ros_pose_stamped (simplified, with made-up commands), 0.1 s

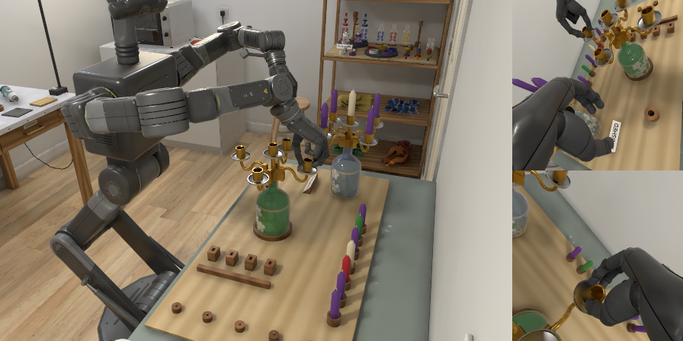R 552 -18 1026, -7 -1 -100, 95 31 -6, 19, tips 15 29 124, 24 62 125, 5 64 125, -10 40 59, -21 40 54. L 378 258 1057, 0 0 -100, -64 77 0, 45, tips 15 -16 124, 24 -76 125, 6 -77 125, -10 -40 66, -22 -39 59. Base. Camera 805 -1046 1571, -32 82 -48, 93 36 -2
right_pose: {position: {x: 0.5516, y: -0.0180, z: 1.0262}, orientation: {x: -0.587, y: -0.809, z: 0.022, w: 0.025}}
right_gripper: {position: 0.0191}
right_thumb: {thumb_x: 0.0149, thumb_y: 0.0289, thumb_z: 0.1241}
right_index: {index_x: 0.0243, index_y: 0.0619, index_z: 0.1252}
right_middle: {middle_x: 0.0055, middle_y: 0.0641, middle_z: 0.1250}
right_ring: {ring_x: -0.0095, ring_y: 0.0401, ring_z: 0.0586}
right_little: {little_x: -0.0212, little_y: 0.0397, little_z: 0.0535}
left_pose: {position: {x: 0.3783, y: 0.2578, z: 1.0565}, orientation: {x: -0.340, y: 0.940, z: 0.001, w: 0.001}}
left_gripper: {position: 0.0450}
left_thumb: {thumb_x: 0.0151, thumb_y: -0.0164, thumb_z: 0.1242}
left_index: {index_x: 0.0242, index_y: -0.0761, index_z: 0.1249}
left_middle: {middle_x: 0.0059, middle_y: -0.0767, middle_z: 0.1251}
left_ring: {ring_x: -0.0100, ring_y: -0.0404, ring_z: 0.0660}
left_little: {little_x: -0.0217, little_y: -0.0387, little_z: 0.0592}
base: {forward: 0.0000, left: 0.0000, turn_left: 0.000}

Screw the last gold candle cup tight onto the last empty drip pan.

right_pose: {position: {x: 0.5521, y: -0.0177, z: 1.0262}, orientation: {x: -0.771, y: -0.635, z: 0.027, w: 0.021}}
right_gripper: {position: 0.0042}
right_thumb: {thumb_x: 0.0168, thumb_y: 0.0464, thumb_z: 0.1191}
right_index: {index_x: 0.0226, index_y: 0.0533, index_z: 0.1225}
right_middle: {middle_x: 0.0054, middle_y: 0.0545, middle_z: 0.1215}
right_ring: {ring_x: -0.0096, ring_y: 0.0409, ring_z: 0.0569}
right_little: {little_x: -0.0211, little_y: 0.0404, little_z: 0.0525}
left_pose: {position: {x: 0.3782, y: 0.2579, z: 1.0562}, orientation: {x: -0.340, y: 0.940, z: 0.001, w: 0.001}}
left_thumb: {thumb_x: 0.0153, thumb_y: -0.0164, thumb_z: 0.1243}
left_index: {index_x: 0.0242, index_y: -0.0759, index_z: 0.1248}
left_middle: {middle_x: 0.0058, middle_y: -0.0769, middle_z: 0.1251}
left_ring: {ring_x: -0.0100, ring_y: -0.0402, ring_z: 0.0654}
left_little: {little_x: -0.0210, little_y: -0.0386, little_z: 0.0588}
